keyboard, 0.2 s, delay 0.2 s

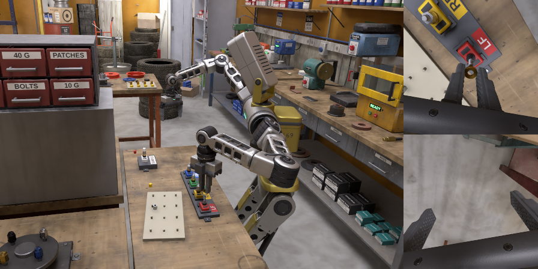R -147 626 1860, 0 100 0, -76 0 -65, 110. L 36 656 1134, 0 100 0, 78 0 -63, 18. Base. Camera 757, 1 36 93, 100 -4 0

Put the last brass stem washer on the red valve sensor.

L> a1 f9 x18
